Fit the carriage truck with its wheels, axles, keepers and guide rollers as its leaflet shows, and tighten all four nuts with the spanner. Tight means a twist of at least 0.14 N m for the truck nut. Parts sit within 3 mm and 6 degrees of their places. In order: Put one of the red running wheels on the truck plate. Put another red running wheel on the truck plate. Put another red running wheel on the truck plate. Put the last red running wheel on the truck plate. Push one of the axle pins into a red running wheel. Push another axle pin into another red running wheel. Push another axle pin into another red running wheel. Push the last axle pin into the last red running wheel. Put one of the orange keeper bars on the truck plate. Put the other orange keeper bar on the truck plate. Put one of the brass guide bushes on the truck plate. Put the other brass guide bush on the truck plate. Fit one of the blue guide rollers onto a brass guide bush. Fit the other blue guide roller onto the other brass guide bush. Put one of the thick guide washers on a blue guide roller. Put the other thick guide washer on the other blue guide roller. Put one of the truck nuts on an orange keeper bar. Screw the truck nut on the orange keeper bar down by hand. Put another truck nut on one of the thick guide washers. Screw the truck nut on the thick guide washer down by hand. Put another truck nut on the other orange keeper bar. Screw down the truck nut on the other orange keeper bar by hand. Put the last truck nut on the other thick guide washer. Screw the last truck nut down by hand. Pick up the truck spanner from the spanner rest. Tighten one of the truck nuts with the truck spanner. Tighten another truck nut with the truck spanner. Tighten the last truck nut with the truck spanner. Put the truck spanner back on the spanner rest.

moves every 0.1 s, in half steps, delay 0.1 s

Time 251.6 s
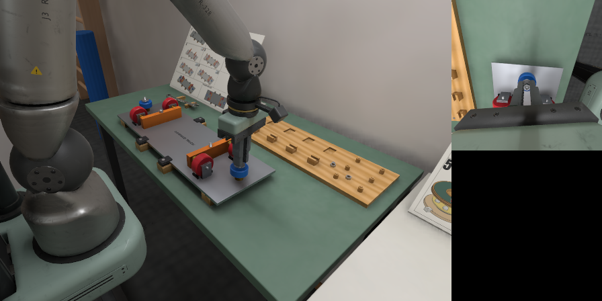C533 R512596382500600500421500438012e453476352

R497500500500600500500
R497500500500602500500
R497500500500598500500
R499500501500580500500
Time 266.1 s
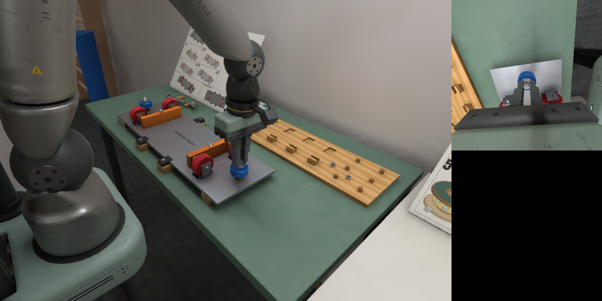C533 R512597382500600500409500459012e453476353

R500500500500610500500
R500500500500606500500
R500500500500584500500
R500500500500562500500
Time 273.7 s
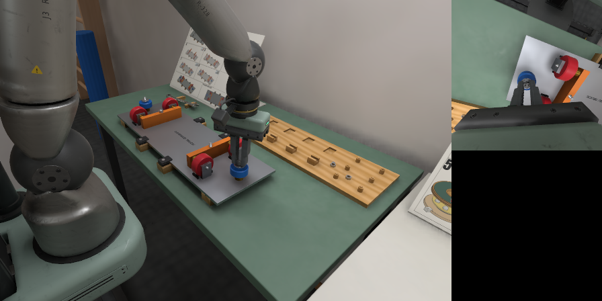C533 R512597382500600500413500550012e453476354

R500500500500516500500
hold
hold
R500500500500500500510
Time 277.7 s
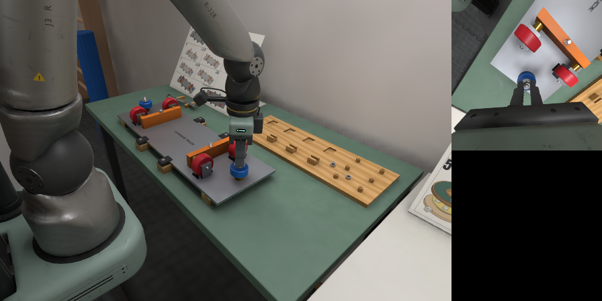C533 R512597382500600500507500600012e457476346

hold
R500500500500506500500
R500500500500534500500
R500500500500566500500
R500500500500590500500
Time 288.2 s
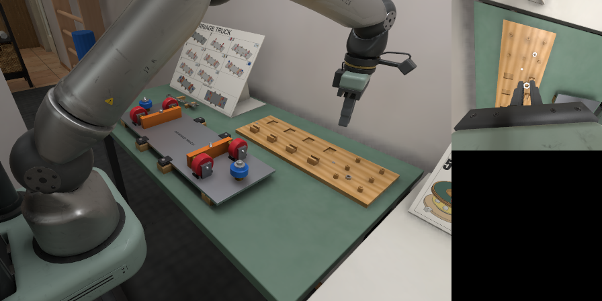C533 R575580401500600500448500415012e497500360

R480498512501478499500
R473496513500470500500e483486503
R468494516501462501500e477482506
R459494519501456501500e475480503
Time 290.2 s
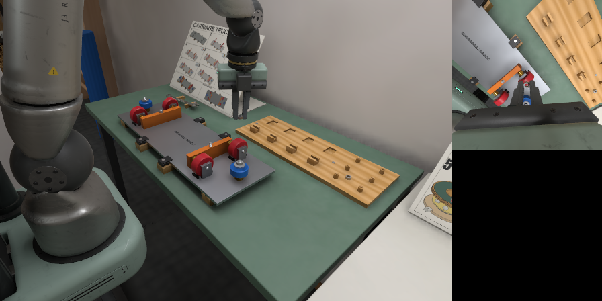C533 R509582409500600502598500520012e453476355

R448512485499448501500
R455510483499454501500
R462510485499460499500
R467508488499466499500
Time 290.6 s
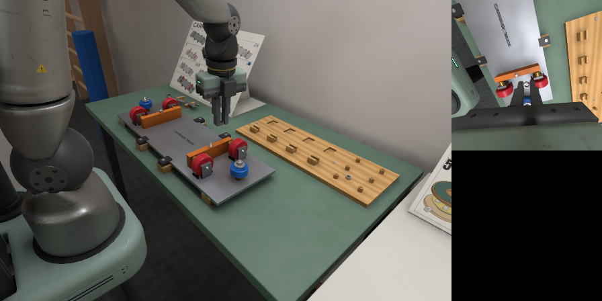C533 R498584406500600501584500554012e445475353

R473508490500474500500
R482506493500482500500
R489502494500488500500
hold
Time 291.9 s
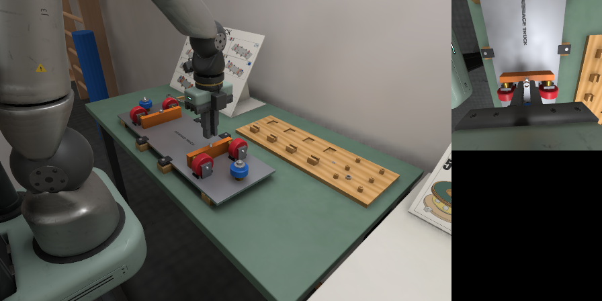C533 R494593404500600500574500567012e447475354

R500512500
hold
hold
hold
hold
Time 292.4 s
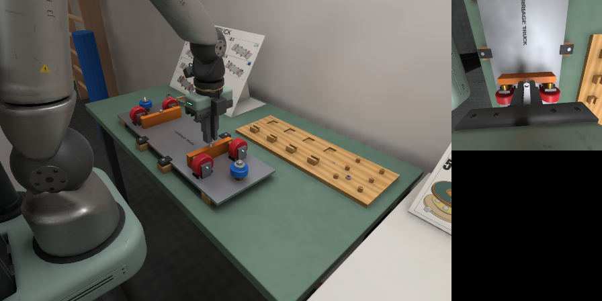C533 R494594404500600500574500567012e448475355

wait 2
R500506500
R500510500
R500512500
R500510500
R500510500
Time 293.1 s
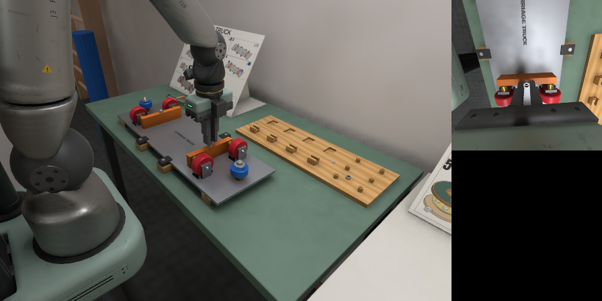C533 R494597404500600500574500567012e450475355

R500508500
R500504500
hold
hold
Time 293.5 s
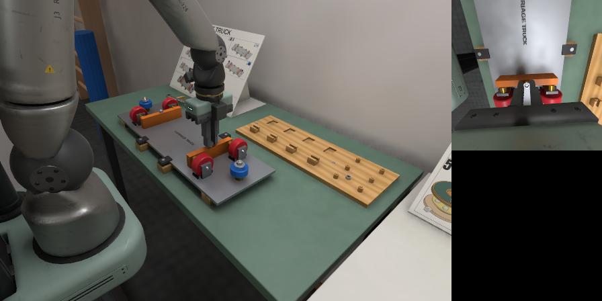C533 R494598404500600500574500567012e451476356

R500502500500534500500
R500502500500570500500
R500502500500588500500
R500502500500598500500
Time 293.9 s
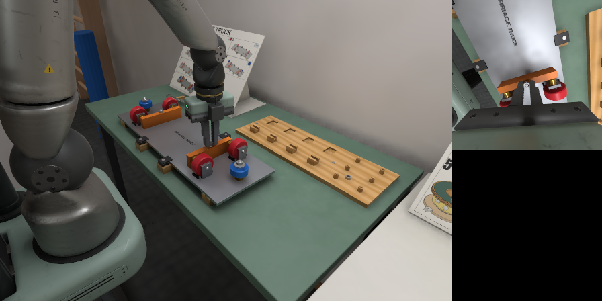C533 R494598404500600500596500529012e450476356

R500502500500602500500
R500502500500604500500
R500502500500604500500
R500502500500602500500
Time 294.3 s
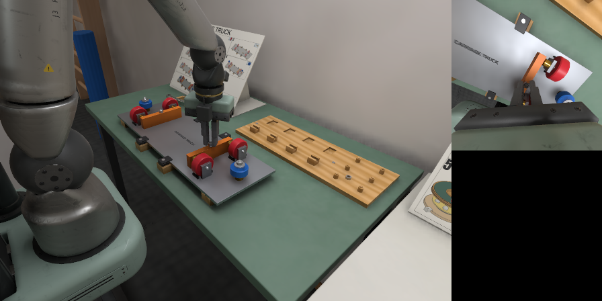C533 R494598404500600500588500453012e449476357

R500502500500602500500
R500502500500602500500
R500502500500602500500
R500502500500602500500
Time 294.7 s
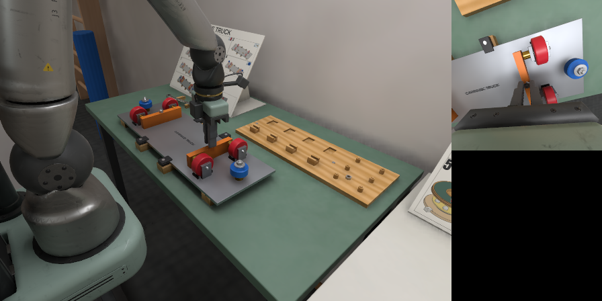C533 R494598404500600500530500405012e449476358

R500502500500604500500
R500502500500604500500
R500502500500602500500
R500502500500602500500
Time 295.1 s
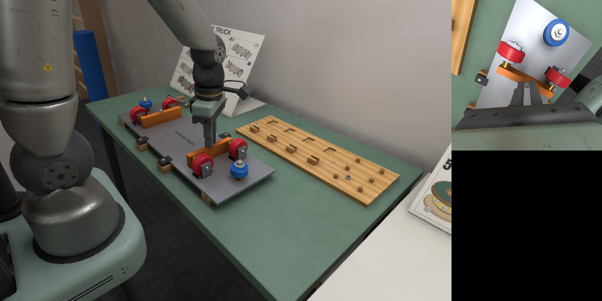C533 R494598404500600500453500412012e448476358

R500502500500602500500
R500502500500602500500
R500502500500602500500
R500502500500600500500
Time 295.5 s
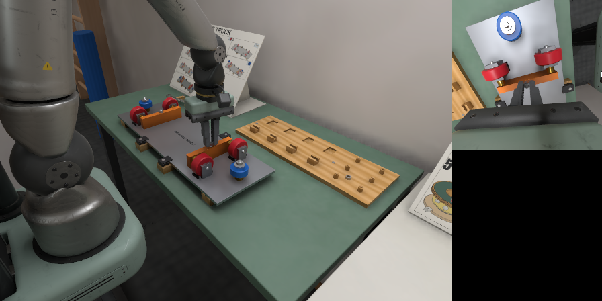C533 R494598404500600500405500470012e448476359

R500502500500582500500
R500502500500562500500
R500502500500546500500
R500502500500532500500
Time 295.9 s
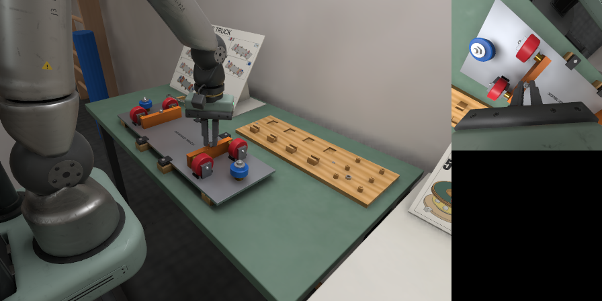C533 R494598404500600500402500520012e448476359

R500502500500518500500
hold
hold
R500500500500500500510
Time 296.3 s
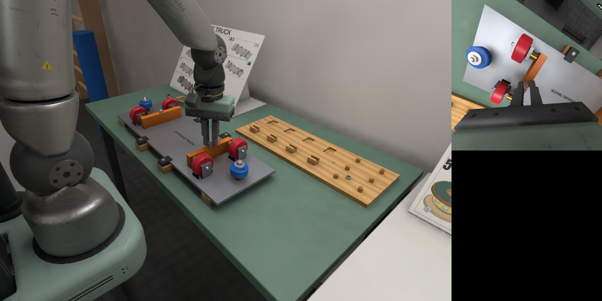C533 R494598404500600500404500528012e447476360

hold
hold
hold
R500500500500494500500
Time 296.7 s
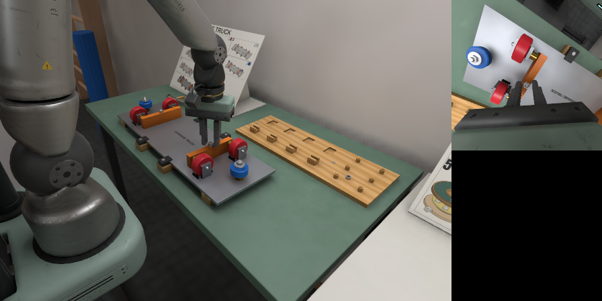C533 R494598404500600500404500528022e447476359

R500500500500464500500
R500500500500432500500
R500500500500410500500
R500500500500398500500
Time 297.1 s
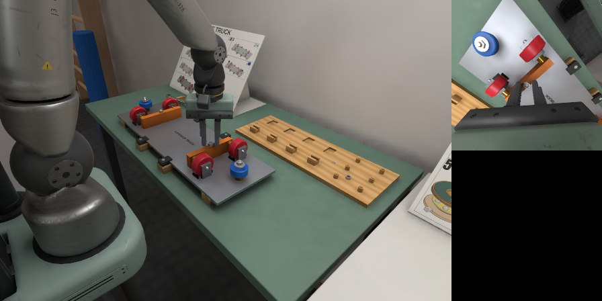C533 R494598404500600500402500482022e448476359

R500500500500392500500
R500500500500392500500
R500500500500392500500
R500500500500392500500
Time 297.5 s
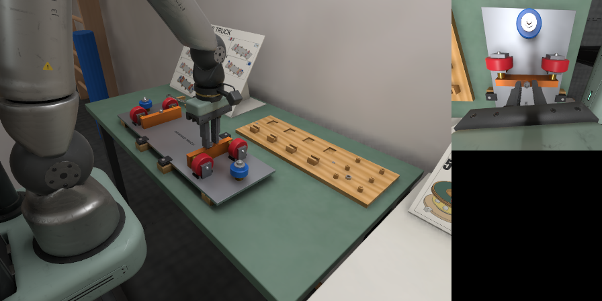C533 R494598404500600500448500415022e448476359

R500500500500392500500
R500500500500392500500
R500500500499392501500
R500500500499392501500
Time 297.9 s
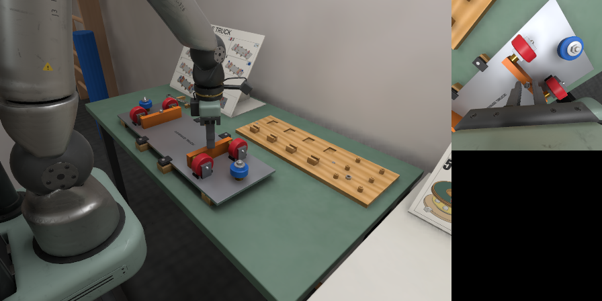C533 R494598404500600500528500404022e449476358

R500500500500392500500
R500500500500392500500
R500500500500392500500
R500500500500392500500
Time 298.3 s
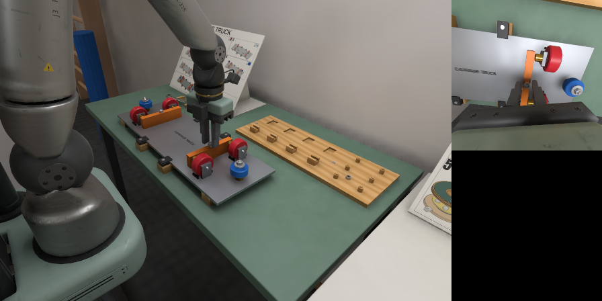C533 R494598404500600500590500456022e449476357

R500500500500392500500
R500500500500392500500
R500500500500390500500
R500500500500392500500
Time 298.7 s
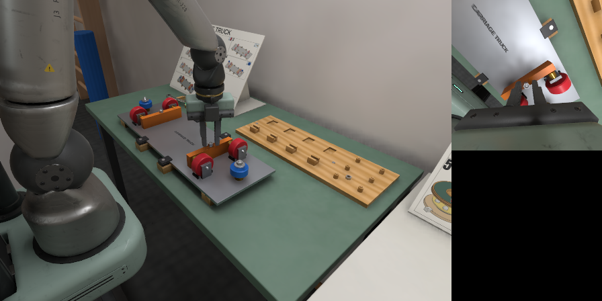C533 R494598404500600500592500538022e450476357

R500500500500392500500
R500500500500392500500
R500500500500392500500
R500500500500396500500
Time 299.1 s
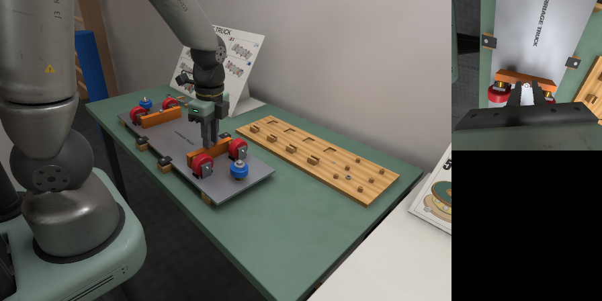C533 R494598404500600500534500594022e451476356

R500498500500414500500
R500500500500436500500
R500500500500456500500
R500500500500472500500
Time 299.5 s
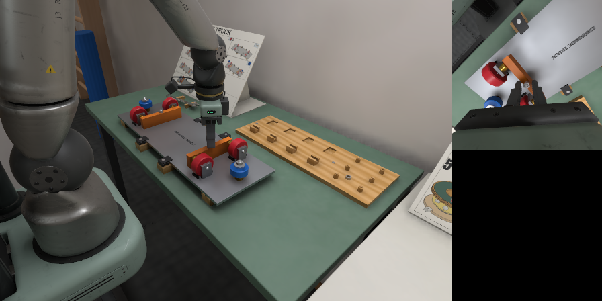C533 R494598404500600500482500598022e451476356

R500500500500486500500
hold
hold
R500500500500500500485
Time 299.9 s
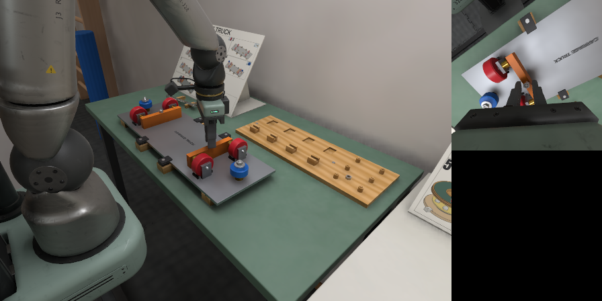C533 R494598404500600500476500597022e451476356

hold
hold
hold
R500500500500506500500
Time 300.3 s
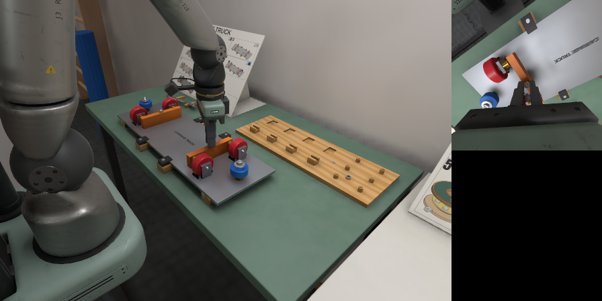C533 R494598404500600500475500597012e451476355

R500500500500536500500
R500500500500568500500
R500500500500590500500
R500500500500602500500
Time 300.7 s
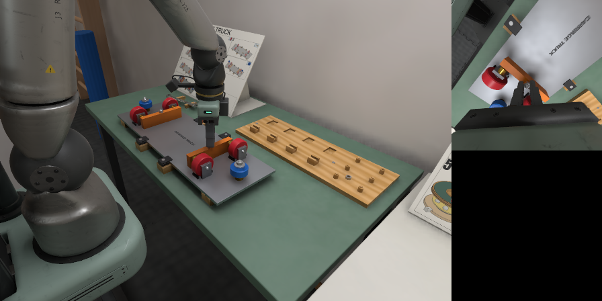C533 R494598404500600500521500598012e451476356

R500500500500606500500
R500500500500608500500
R500500500500608500500
R500500500500608500500
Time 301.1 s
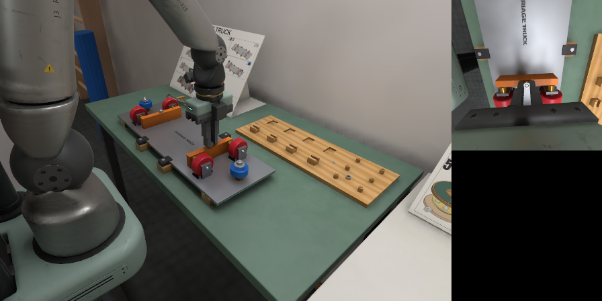C533 R494598404500600500586500550012e450476357

R500500500500608500500
R500500500500608500500
R500500500500608500500
R500500500500608500500
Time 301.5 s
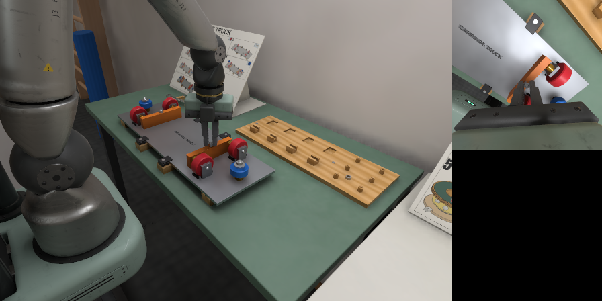C533 R494598404500600500595500470012e449476357

R500500500500610500500
R500500500500610500500
R500500500500608500500
R500500500500608500500
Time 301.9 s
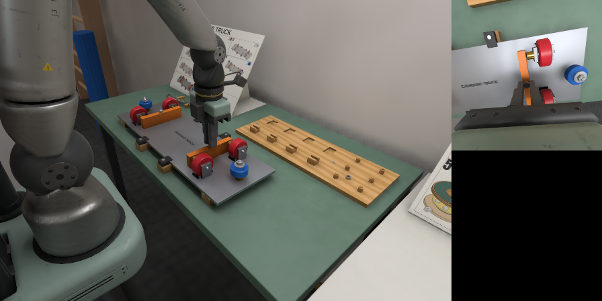C533 R494598404500600500541500409012e448476358

R500500500500608500500
R500500500500608500500
R500500500500608500500
R500500500500608500500
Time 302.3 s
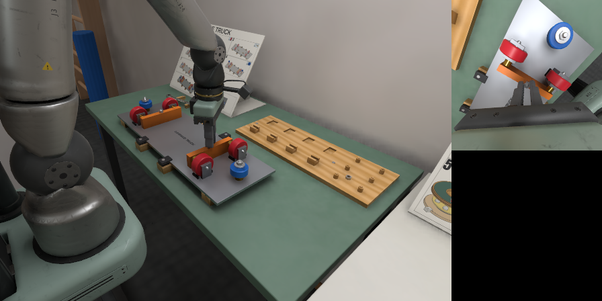C533 R494598404500600500459500409012e448476359

R500500500500608500500
R500500500500608500500
R500500500500608500500
R500500500500604500500
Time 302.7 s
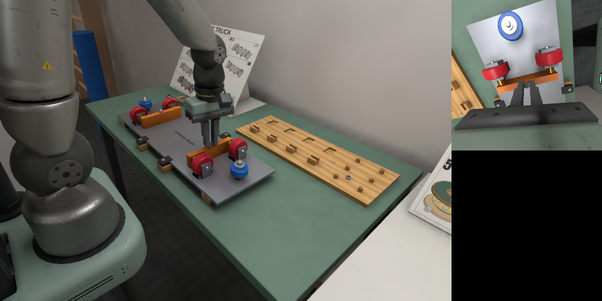C533 R494598404500600500405500469012e447476359

R500500500500584500500
R500500500500562500500
R500500500500544500500
R500500500500530500500
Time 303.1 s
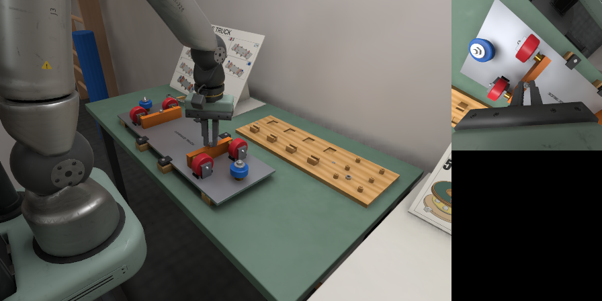C533 R494598404500600500402500520012e447476360

R500500500500516500500
hold
hold
R500500500500500500510
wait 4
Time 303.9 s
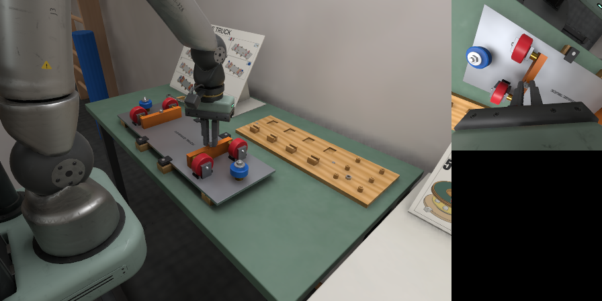C533 R494598404500600500404500528012e447476360

hold
R500500500500494500500
R500500500500464500500
R500500500500432500500
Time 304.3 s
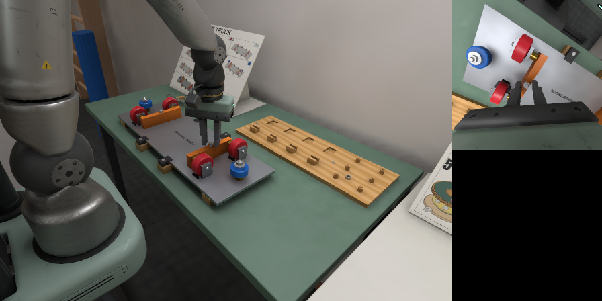C533 R494598404500600500402500522022e447476360

R500500500500410500500
R500500500500398500500
R500500500500392500500
R500500500500392500500
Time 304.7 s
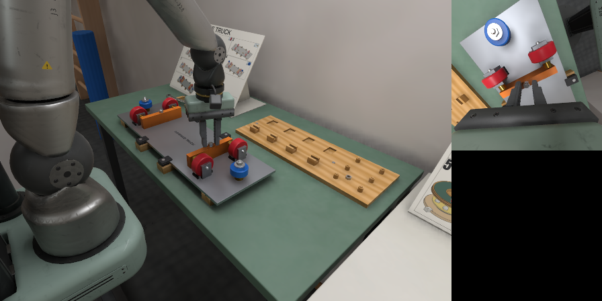C533 R494598404500600500412500453022e448476359

R500500500500392500500
R500500500500392500500
R500500500500392500500
R500500500500392500500
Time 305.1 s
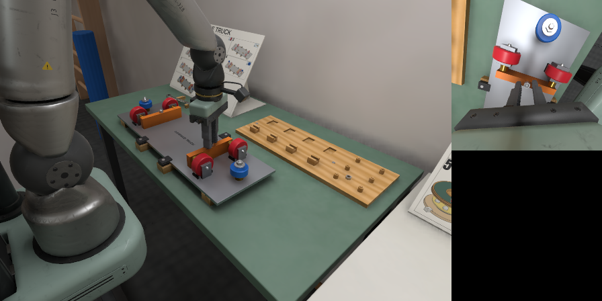C533 R494598404500600500476500403022e448476359

R500500500500392500500
R500500500499392501500
R500500500499392501500
R500500500500392500500e508500491
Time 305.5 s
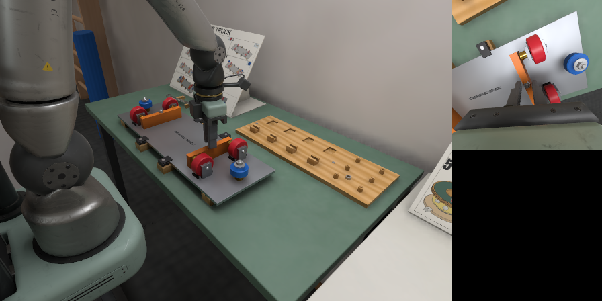C533 R494598404500600500556500417022e449476358

R500500500500392500500
R501500499500392500500
R499500501500390500500
R500500500500392500500
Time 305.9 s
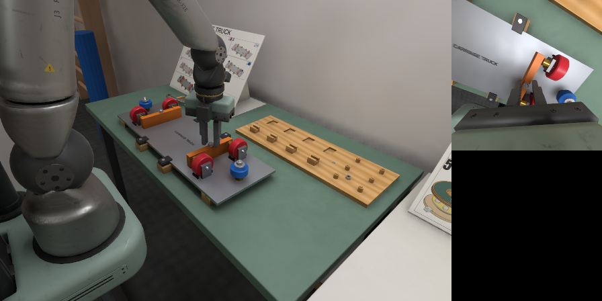C533 R494598404500600500599500487022e450476357

R500500500500392500500
R500500500500392500500
R500500500500392500500
R500500500500392500500
